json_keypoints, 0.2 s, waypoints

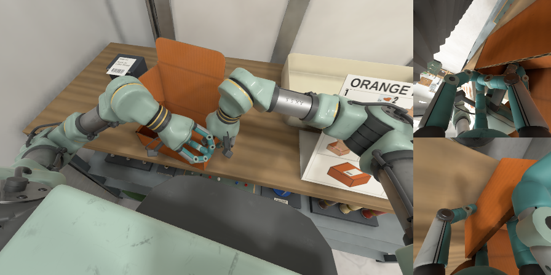R 404 106 870, 3 23 -97, 12 97 24, 13, tips 0 -19 147, 10 6 146, -11 6 146. L 332 102 923, 10 -68 -73, 42 69 -59, 0, tips 0 -1 136, 5 -8 142, -5 -8 142. Base. Head 19 55. Camera 91 22 1363, 54 18 -82, 32 -95 0
{"right": {"points": [400.8, 77.5, 986.9, 402.1, 89.7, 866.4, 405.9, 121.4, 874.1], "thumb": [0.0, -19.4, 146.8], "index": [9.8, 5.6, 146.0], "middle": [-11.1, 5.8, 145.9]}, "left": {"points": [319.6, 183.6, 1009.8, 335.9, 109.0, 916.7, 327.5, 95.2, 928.4], "thumb": [0.0, -1.3, 135.7], "index": [5.2, -7.7, 142.3], "middle": [-5.1, -7.5, 142.4]}, "base": [0.0, 0.0, 0.000], "head": [0.324, 0.966]}

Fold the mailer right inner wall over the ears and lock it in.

{"right": {"points": [400.9, 74.5, 992.1, 402.2, 85.5, 871.2, 406.3, 121.1, 880.1], "thumb": [0.0, -15.5, 146.7], "index": [14.3, 8.4, 146.6], "middle": [-14.8, 8.2, 146.7]}, "left": {"points": [318.9, 185.1, 1001.2, 339.1, 119.6, 900.1, 320.5, 88.3, 926.7], "thumb": [0.0, -13.7, 126.3], "index": [-19.8, 15.2, 115.3], "middle": [19.9, 15.3, 115.5]}}
